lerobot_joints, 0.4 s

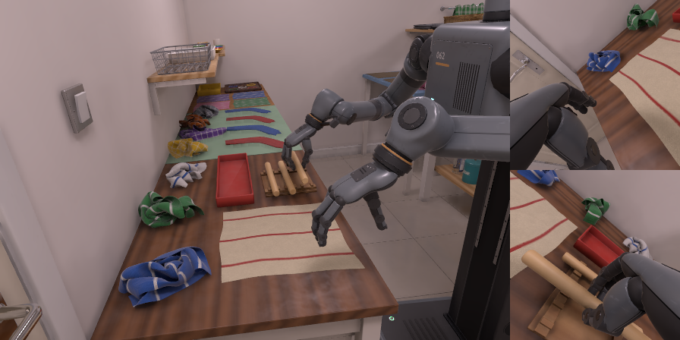R joints -3 49 -25 133 17 -74 46, 472 -225 881, 0 0 -100, 100 3 0, 17, tips 17 30 123, 25 63 124, 6 63 124, -14 63 121. L joints -5 88 -14 144 41 -62 64, 456 269 962, -1 1 -100, -100 1 1, 96, tips 17 13 122, 29 -106 123, 6 -107 125, -18 -107 121. Torso joints 663. Base. Camera 632 783 1325, -1 -91 -41, -100 5 -8
{"right_j1.pos": -2.8, "right_j2.pos": 49.0, "right_j3.pos": -24.7, "right_j4.pos": 133.5, "right_j5.pos": 16.9, "right_j6.pos": -74.4, "right_j7.pos": 45.6, "right_grip.pos": 18, "right_thumb_x.pos": 17.4, "right_thumb_y.pos": 29.7, "right_thumb_z.pos": 123.2, "right_index_x.pos": 25.0, "right_index_y.pos": 63.0, "right_index_z.pos": 124.2, "right_middle_x.pos": 5.6, "right_middle_y.pos": 63.2, "right_middle_z.pos": 124.4, "right_ring_x.pos": -14.0, "right_ring_y.pos": 63.2, "right_ring_z.pos": 120.6, "left_j1.pos": -5.2, "left_j2.pos": 88.0, "left_j3.pos": -13.5, "left_j4.pos": 143.9, "left_j5.pos": 40.7, "left_j6.pos": -61.7, "left_j7.pos": 64.2, "left_grip.pos": 100, "left_thumb_x.pos": 16.9, "left_thumb_y.pos": 12.7, "left_thumb_z.pos": 122.0, "left_index_x.pos": 29.1, "left_index_y.pos": -106.0, "left_index_z.pos": 123.5, "left_middle_x.pos": 5.6, "left_middle_y.pos": -106.9, "left_middle_z.pos": 124.6, "left_ring_x.pos": -18.0, "left_ring_y.pos": -107.0, "left_ring_z.pos": 121.0, "t1.pos": 662.7, "forward.pos": 0.0, "left.pos": 0.0, "turn_left.pos": 0.0}

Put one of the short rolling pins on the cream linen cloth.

{"right_j1.pos": 9.4, "right_j2.pos": 42.4, "right_j3.pos": -34.0, "right_j4.pos": 127.4, "right_j5.pos": 13.4, "right_j6.pos": -80.1, "right_j7.pos": 49.5, "right_grip.pos": 2, "right_thumb_x.pos": 18.0, "right_thumb_y.pos": 44.4, "right_thumb_z.pos": 118.8, "right_index_x.pos": 24.0, "right_index_y.pos": 55.3, "right_index_z.pos": 121.7, "right_middle_x.pos": 5.6, "right_middle_y.pos": 59.3, "right_middle_z.pos": 123.2, "right_ring_x.pos": -14.1, "right_ring_y.pos": 61.2, "right_ring_z.pos": 120.0, "left_j1.pos": -5.3, "left_j2.pos": 88.0, "left_j3.pos": -13.6, "left_j4.pos": 143.9, "left_j5.pos": 40.6, "left_j6.pos": -61.6, "left_j7.pos": 64.2, "left_grip.pos": 100, "left_thumb_x.pos": 16.9, "left_thumb_y.pos": 12.7, "left_thumb_z.pos": 122.0, "left_index_x.pos": 29.1, "left_index_y.pos": -106.0, "left_index_z.pos": 123.5, "left_middle_x.pos": 5.6, "left_middle_y.pos": -106.9, "left_middle_z.pos": 124.6, "left_ring_x.pos": -18.0, "left_ring_y.pos": -107.0, "left_ring_z.pos": 121.0, "t1.pos": 663.2, "forward.pos": 0.0, "left.pos": 0.0, "turn_left.pos": 0.0}
